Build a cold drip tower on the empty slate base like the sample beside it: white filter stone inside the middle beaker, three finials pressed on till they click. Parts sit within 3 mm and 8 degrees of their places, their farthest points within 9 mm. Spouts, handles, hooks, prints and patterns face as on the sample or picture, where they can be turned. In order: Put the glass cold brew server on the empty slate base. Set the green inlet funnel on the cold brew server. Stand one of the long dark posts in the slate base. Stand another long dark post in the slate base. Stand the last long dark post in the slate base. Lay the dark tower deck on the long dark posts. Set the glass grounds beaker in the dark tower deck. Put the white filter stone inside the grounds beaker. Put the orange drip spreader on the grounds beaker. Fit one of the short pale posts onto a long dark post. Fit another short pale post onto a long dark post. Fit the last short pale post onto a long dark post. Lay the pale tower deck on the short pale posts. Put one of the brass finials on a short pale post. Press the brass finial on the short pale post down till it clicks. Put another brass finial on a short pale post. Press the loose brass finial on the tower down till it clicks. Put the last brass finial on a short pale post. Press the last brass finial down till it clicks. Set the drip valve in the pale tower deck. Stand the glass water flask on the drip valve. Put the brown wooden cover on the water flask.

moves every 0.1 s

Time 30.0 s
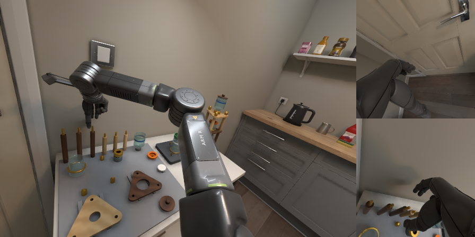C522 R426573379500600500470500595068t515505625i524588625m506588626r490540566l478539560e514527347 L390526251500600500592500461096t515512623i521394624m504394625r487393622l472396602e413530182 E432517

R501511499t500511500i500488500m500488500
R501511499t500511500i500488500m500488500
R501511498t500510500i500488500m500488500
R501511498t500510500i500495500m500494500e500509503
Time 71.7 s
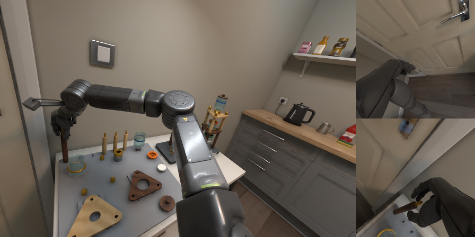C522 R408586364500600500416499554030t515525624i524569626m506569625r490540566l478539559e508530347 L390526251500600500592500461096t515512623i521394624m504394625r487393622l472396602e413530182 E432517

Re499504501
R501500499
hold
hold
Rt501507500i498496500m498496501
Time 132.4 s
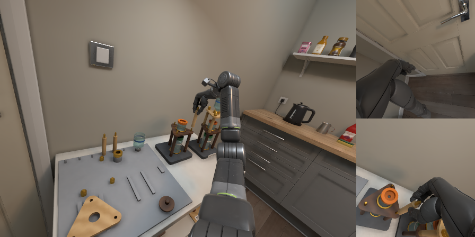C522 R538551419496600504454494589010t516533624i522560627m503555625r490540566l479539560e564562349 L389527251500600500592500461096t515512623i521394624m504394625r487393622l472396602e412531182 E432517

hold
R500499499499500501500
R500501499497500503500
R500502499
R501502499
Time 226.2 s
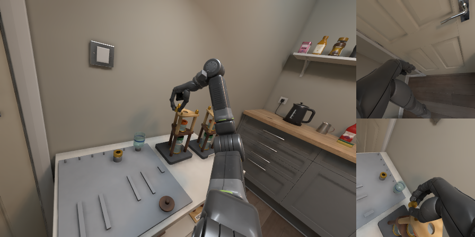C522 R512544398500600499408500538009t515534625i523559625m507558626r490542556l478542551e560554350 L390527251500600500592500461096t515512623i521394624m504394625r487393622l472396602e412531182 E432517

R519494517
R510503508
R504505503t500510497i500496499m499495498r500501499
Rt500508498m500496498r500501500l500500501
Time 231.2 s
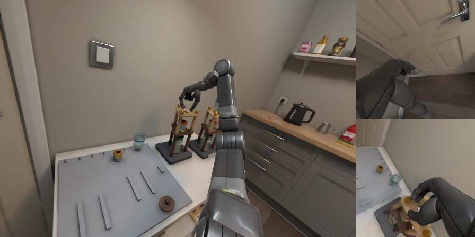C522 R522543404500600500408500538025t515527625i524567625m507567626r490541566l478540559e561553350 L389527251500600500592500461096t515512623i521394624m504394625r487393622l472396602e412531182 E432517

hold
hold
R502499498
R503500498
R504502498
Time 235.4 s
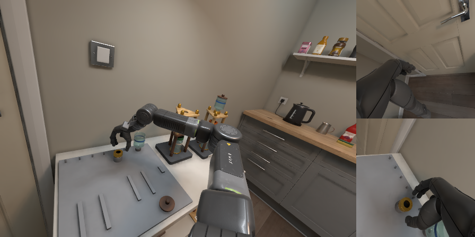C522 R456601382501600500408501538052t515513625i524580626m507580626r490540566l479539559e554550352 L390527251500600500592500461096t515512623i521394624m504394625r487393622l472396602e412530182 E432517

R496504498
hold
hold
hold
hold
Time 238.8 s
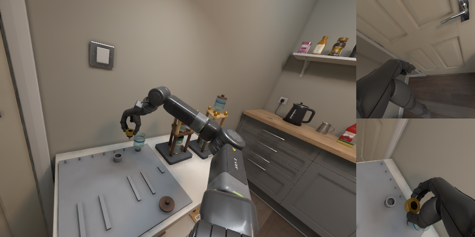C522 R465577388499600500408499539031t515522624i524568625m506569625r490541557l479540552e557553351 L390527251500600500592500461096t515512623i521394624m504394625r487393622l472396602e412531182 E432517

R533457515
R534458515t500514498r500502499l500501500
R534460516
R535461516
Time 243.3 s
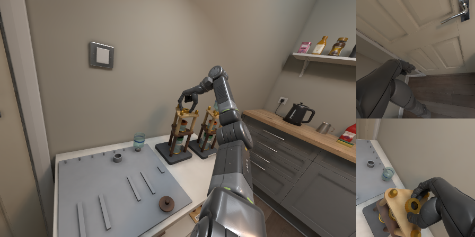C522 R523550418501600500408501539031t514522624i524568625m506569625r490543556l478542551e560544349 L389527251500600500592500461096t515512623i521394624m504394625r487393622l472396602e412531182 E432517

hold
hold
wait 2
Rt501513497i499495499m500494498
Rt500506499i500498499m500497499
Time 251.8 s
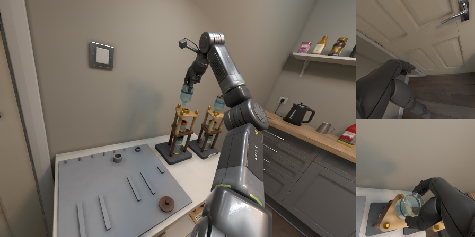C522 R521523417499600500487500599051t515513624i525579625m507580626r490542556l478542551e558524343 L389527251500600500592500461096t515512623i521394624m504394625r487393622l472396602e412531182 E432517

R518504502
R507505500
hold
hold
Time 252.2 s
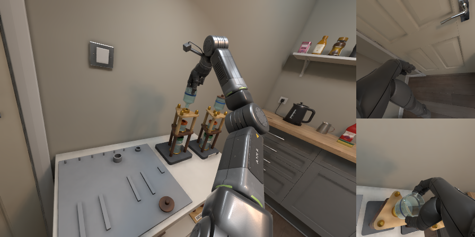C522 R523525418500600500487500599051t515513624i525579625m507580626r490542556l478542551e560527343 L389527251500600500592500461096t515512623i521394624m504394625r487393622l472396602e412531182 E432517

hold
hold
R501499498
R501502499
R501503499
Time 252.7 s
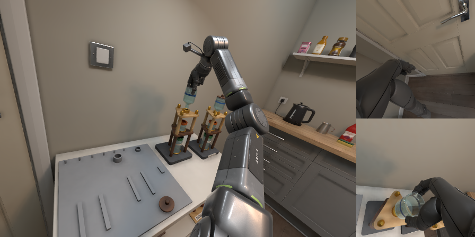C522 R524526418500600500487500599051t515513624i525579625m507580626r490542556l478542551e560527344 L389527251500600500592500461096t515512623i521394624m504394625r487393622l472396602e412531182 E432517

R500503499
R500501498
R501502498
R501503498
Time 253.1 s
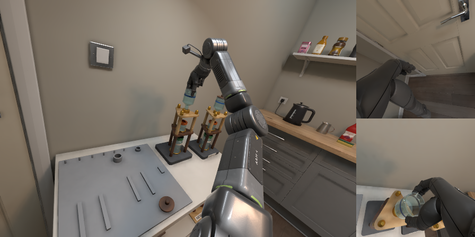C522 R523527418500600500487500599051t515513624i525579625m507580626r490542556l478542551e561529344 L389527251500600500592500461096t515512623i521394624m504394625r487393622l472396602e412531182 E432517

R501504499
R500505498
R500506498
R501506499
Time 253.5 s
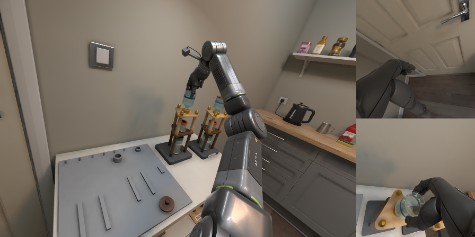C522 R523529418500600500487500599051t515513624i525579625m507580626r490542556l478542551e562531345 L389527251500600500592500461096t515512623i521394624m504394625r487393622l472396602e412531182 E432517

R501507499t503527495i497486498r500501500
R501508499
R501508500
R501508499
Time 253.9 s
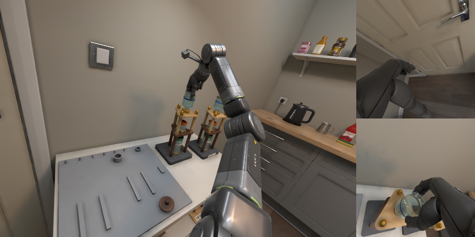C522 R524531418500600501487499599051t515513624i524579625m506579626r490543556l478542551e562534346 L389527251500600500592500461096t515512623i521394624m504394625r487393622l472396602e412531182 E432517

R500507499
R500507499
R501509500
R501499500500500500500
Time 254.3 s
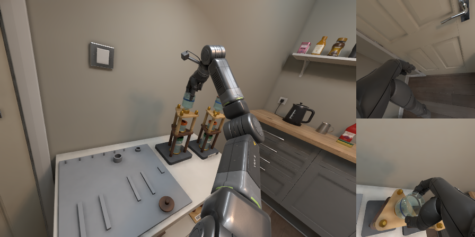C522 R523532418499600501487499599051t516513624i523580625m506579625r490543556l478542551e562535346 L389527251500600500592500461096t515512623i521394624m504394625r487393622l472396602e412531183 E432517

hold
hold
hold
hold
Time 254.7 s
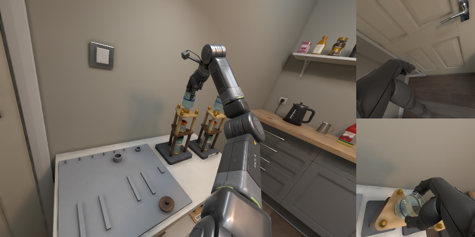C522 R524532418500600501487499599051t516513624i523579625m506579625r490543556l478542551e562534346 L389527251500600500592500461096t515512623i521394624m504394625r487393622l472396602e412531182 E432517

hold
R501498499
hold
Rt501527495i499486498
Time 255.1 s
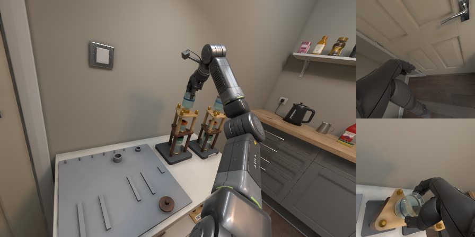C522 R524532418500600501487499599051t516513624i523579625m506579625r490543556l478542551e562534345 L389527251500600500592500461096t515512623i521394624m504394625r487393622l472396602e412531182 E432517

hold
R500499498t500525495i499487498m500488497
Rt500511499i499494500m500495499
Rt501500500i499500500m500500501
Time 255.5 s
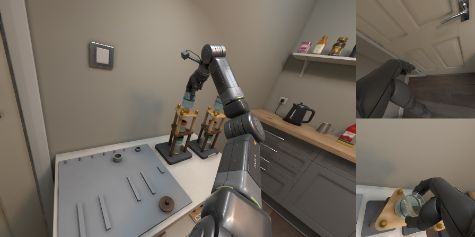C522 R523532418500600501487499599053t515513624i524580626m506580626r490543556l478542551e562534345 L389527251500600500592500461096t515512623i521394624m504394625r487393622l472396602e412531182 E432517

Rt501499500i499501500m500501500
Rt501498500i500502500m500501500
Rt500498500i500502500m500502500
Rt500497500i500504500m500504500
Rt500494500i500506500m500507500r500498503l500498504
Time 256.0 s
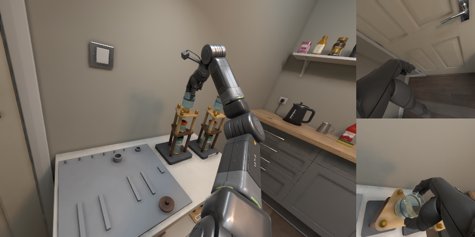C522 R523532418500600501487499599060t515509624i524584626m506584626r490543556l478542551e562534345 L389527251500600500592500461096t515512623i521394624m504394625r487393622l472396602e412531182 E432517

Rt500495500r500497504l500499503
Rt500497500r500498506l501498506
hold
R501493498l500500503
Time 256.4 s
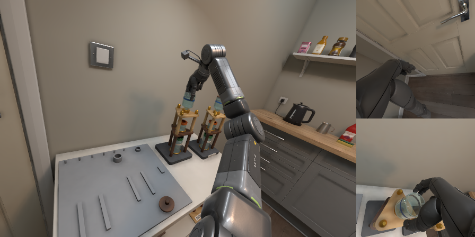C522 R523532418500600501487499599069t515505624i524588626m506589626r490540563l479539557e562534345 L389527251500600500592500461096t515512623i521394624m504394625r487393622l472396602e412531182 E432517

R501485498499500499500t500501500r500500502l500500502
R502480495499499499500r500500502
R503479490500496500500r500500502
R507483481501491501500r500500502l501500501
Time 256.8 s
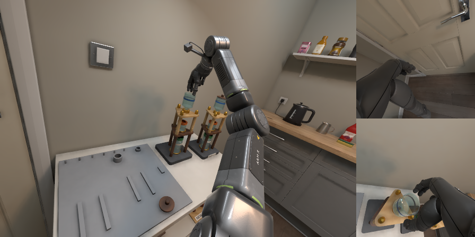C522 R524524415500600500483500599068t515505624i524588626m506589626r490540565l478539559e561528343 L389527251500600500592500461096t515512623i521394624m504394625r487393622l472396602e412531182 E432517

R510488471500486500500
R512493463500483500500
R511495459500482500500
R509497459500482500500e512521501
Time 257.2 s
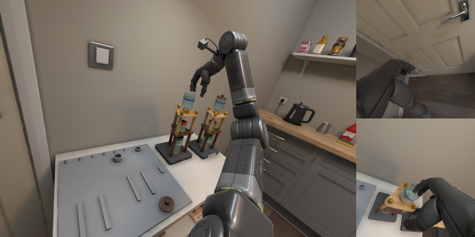C522 R529522400500600501460499592068t515505624i524588626m506589626r490540566l479539559e567535344 L389527251500600500592500461096t515512623i521394624m504394625r487393622l472396602e412531182 E432517

R507499460499483500500e514515497
R506503459499483500500e520511492
R505507458499482500500e524511488
R504511457499481500500e525513487
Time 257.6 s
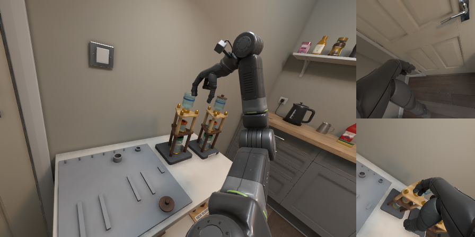C522 R531524384500600501438499579068t515505624i524588626m506589626r490540566l479539559e575541341 L389527251500600500592500461096t515512623i521394624m504394625r487393622l472396602e412531182 E432517

R501515456499481500500e525516486
R498519456500481500500e528515482
R496524458500481500500e531513476
R495528460499481500500e534510470
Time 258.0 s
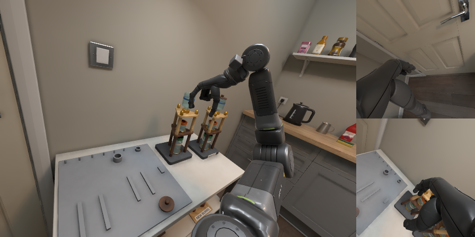C522 R530533367500600502419499559068t515505624i524588626m506589626r490540566l479539559e586547333 L389527251500600500592500461096t515512623i521394624m504394625r487393622l472396602e412531182 E432517

R493533462499481500500e534508465
R492536463499481500500e530509466
R491540465499481500500e521518475
R490542469499481501500
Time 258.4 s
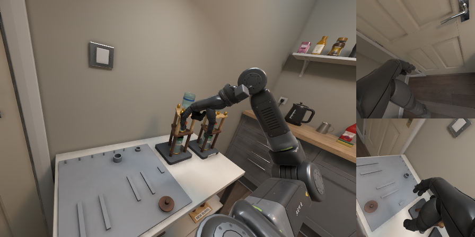C522 R526549352501600501406500535068t515505624i524588626m506589626r490540566l479539559e598552321 L389527251500600500592500461096t515512623i521394624m504394625r487393622l472396602e412531183 E432517

R489545472499481501500
R489546475499482500500
R490548477500483500500
R491549480500483500500
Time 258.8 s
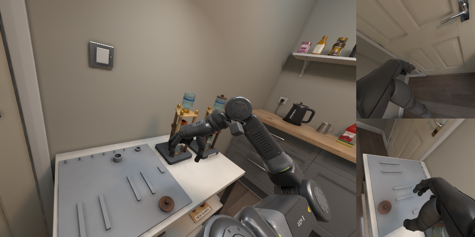C522 R522569342500600501400500509068t515505624i524588626m506589626r490540566l479539559e602563315 L389527251500600500592500461096t515512623i521394624m504394625r487393622l472396602e412531183 E432517

R491550483500483501500
R492551486500484500500e503521489
R493552489500484500500e501519491
R495550491500485500500e503515490
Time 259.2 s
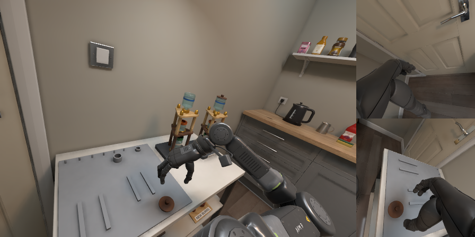C522 R518592337500600500401500485068t515505624i524588626m506589626r490540566l479539559e604572310 L389527251500600500592500461096t515512623i521394624m504394625r487393622l472396602e412531183 E432517

R497545493500487500500e502512492
R498537496500490500500e502507495
R499527498500493500500e500506498
R500516499500496500500
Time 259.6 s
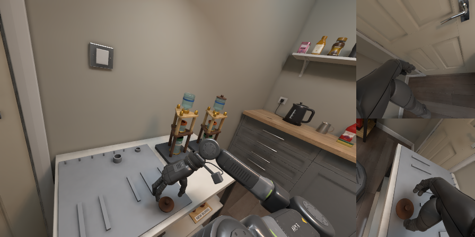C522 R517607336500600500404500472068t515505624i524588626m506589626r490540566l479539559e603576308 L389528251500600500592500461096t515512623i521394624m504394625r487393622l472396602e412531183 E432517

R500507499
hold
hold
R501500499t500501500i500499500m500498500
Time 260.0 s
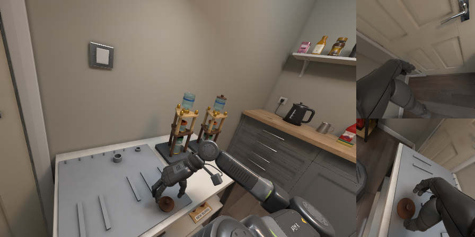C522 R517608336500600500404500471068t515505624i524588626m506589626r490540566l479539559e604576308 L389527251500600500592500461096t515512623i521394624m504394625r487393622l472396602e412531183 E432517

R500502500t500507500i500494500m500493500
R500503500t500512500i500489500m500488500
R500504499t500511500i500489500m500488500
R501504499t500510500i500488500m500487500
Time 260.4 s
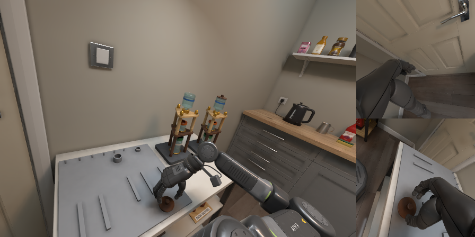C522 R517610336500600500404500471045t516517625i524577626m506576626r490540566l479539559e604576308 L389527251500600500592500461096t515512623i521394624m504394625r487393622l472396602e412531183 E432517

R500504499t500510500i500489500m500494500
R500503499t499508500i500494500m500494500
R500503499501499500500t499503500i500496500
R500503499m500498499
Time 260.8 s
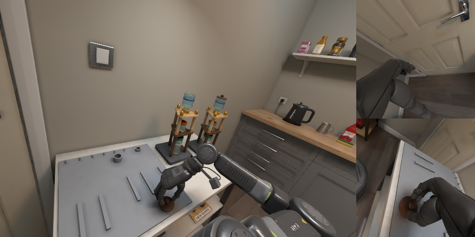C522 R517612336500600501404500471029t515525625i524568626m506568626r490540566l479539559e604576307 L389527251500600500592500461096t515512623i521394624m504394625r487393622l472396602e412531183 E432517

R500504499t501505499i500496499m500496499r500500499l500500499
R500504499t500502500i500500499m500499500r500500501l500500501
R501503500i500501500r500500501l500500501
Rm500501500
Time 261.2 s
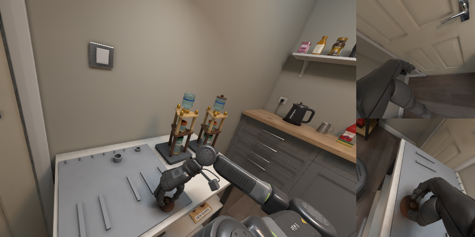C522 R517614337500600501404500470026t515526625i524567625m506567626r490540566l479539560e604577307 L389527251500600500592500461096t515512623i521394624m504394625r487393622l472396602e412531183 E432517

R500500499
hold
Rl500500499
Rt500504500i500497500m500497500
Rt500506500i500495500m500495500
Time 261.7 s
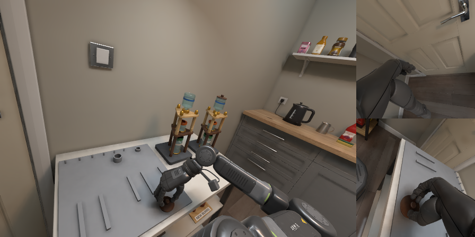C522 R517614337500600501404500470023t515528625i524566626m506566625r490540567l479539559e604577307 L389527251500600500592500461096t515512623i521394624m504394625r487393622l472396602e412531183 E432517

Rt500506500i500495500m500495500
Rt500505500i500494500m500495500
Rt500505500i500494500m500495500
Rt500505500i500494500m500495500
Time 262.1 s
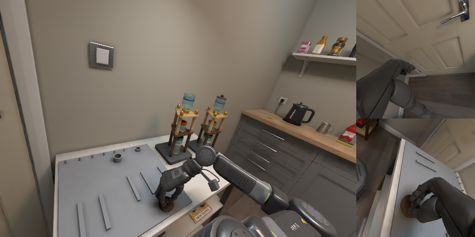C522 R517614336500600501404500470011t515534625i524559626m506559626r490540567l479539559e604577307 L389527251500600500592500461096t515512623i521394624m504394625r487393622l472396602e412531183 E432517

Rt500501500i500499500m500495500
Rt500504499i499497499m500499499r500500499
Rt501509497i499496498m500498498r500500498l500500499
Rt501511496i499495498m500497498r500500497l501500497
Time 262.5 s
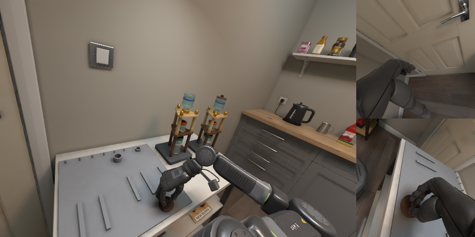C522 R517614336500600501404500470009t515535625i524559626m506559625r490540565l479539559e604577307 L389527251500600500592500461096t515512623i521394624m504394625r487393622l472396602e412531183 E432517

R500497499t501509497r500500497
R500489499500501501500r500500497l501501497
R501478499500503500500r500500497e500499501
R502465500500506500500m500496498r500500497l500500498e499497503
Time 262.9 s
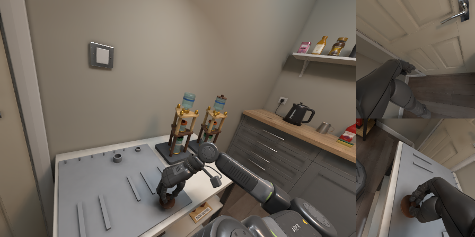C522 R517608336500600501404500473008t515535624i524559626m506559625r490540561l479540555e604576307 L389527251500600500592500461096t515512623i521394624m504394625r487393622l472396602e412531183 E432517

R502454502500508500500t501509497i499494498r500500497l500500498e498493507
R503448504500510500500m500495498l500500498e497489510
R505445506500512500500t502511497r500501497l500501498e497487511
R506444509500513500500i498494498l500501498e495483514
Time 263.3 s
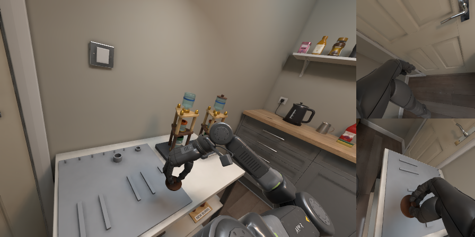C522 R519586339500600501401500489008t515536624i524558625m507558625r490541558l479541553e603572310 L389527251500600500592500461096t515512623i521394624m504394625r487393622l472396602e412531183 E432517

R507443512499513500500m499495498e494481517
R508445514499513500500r499501499l500501499e493482518
R509446517500514500500i499493498
R509447520500515500500
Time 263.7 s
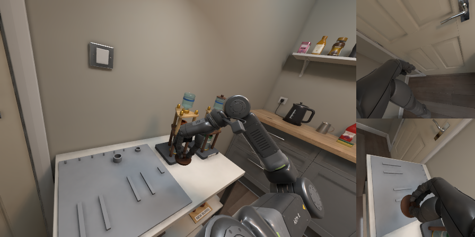C522 R522563346499600500400499509008t515536624i524558626m506558625r490541557l478542551e600564317 L389527251500600500592500461096t515512623i521394624m504394625r487393622l472396602e412531183 E432517

R509448522500515500500r500501499
R510450524500515500500
R510451527500515500500e489466511
R510453531500515499500e490461506
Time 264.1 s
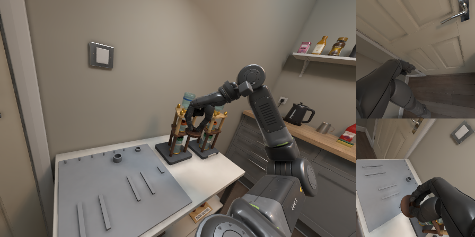C522 R526542357499600500405499530007t515536624i525558626m506558625r490542556l478542551e596552324 L389527251500600500592500461096t515512623i521394624m504394625r487393622l472396602e412531182 E432517

R509456533500516499500e491456500
R508459537501517500500e489457500
R507460541501517500500e485459502
R505465545501517500500e480462505
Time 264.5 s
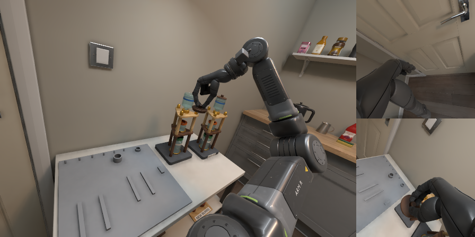C522 R529526373499600499415500552007t515536624i525558626m506558625r490542556l478542551e590534325 L389527251500600500592500461096t515512623i521394624m504394625r487393622l472396602e412531183 E432517

R503471548501518499500e476464505
R501476551501518499500e472466506
R498482552501518500500e468468508
R494488554502519500500e464473511
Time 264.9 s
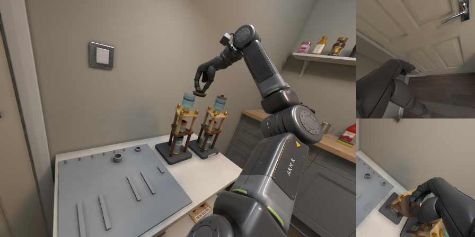C522 R529517395500600499431500572007t515536624i525558626m506558625r490542556l478542551e578519328 L389527251500600500592500461096t515512623i521394624m504394625r487393622l472396602e412531182 E432517

R491495554502520499500e460480515
R490501550502518499500
R490505542501516500500
R492506529502512500500
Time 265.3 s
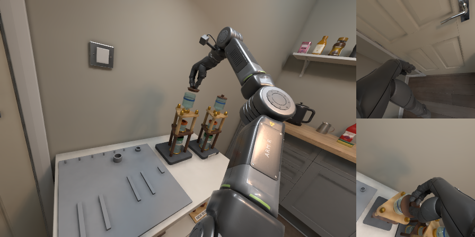C522 R525518415500600499451501587007t515536624i525558626m506558625r490542556l478542551e562512334 L389527251500600500592500461096t515512623i521394624m504394625r487393622l472396602e412531182 E432517

R496505516502507500500
R499502505
R501500501
hold
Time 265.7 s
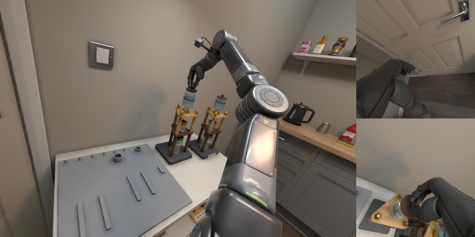C522 R524520418500600500454500589007t515536624i525558626m506558625r490542556l478542551e559512335 L389527251500600500592500461096t515512623i521394624m504394625r487393622l472396602e412531182 E432517

hold
R500499498
R500501498
R501503498501501499500
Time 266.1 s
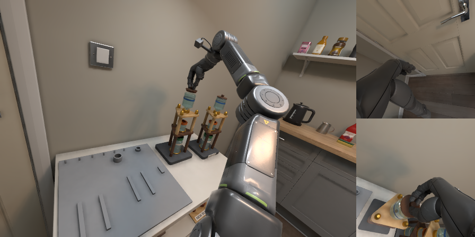C522 R524520418500600501454500589007t515536624i525558626m506558625r490542556l478542551e559513335 L389527251500600500592500461096t515512623i521394624m504394625r487393622l472396602e412531182 E432517

R500504498
R500504497
hold
R501502498
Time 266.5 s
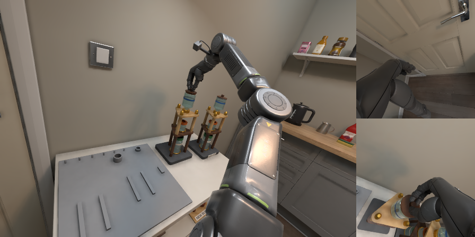C522 R523522417501600501455499589007t515536624i525558626m506558625r490542556l478542551e562514335 L389527251500600500592500461096t515512623i521394624m504394625r487393622l472396602e412531182 E432517

R500503498
R500504498
R500504498
R501503499
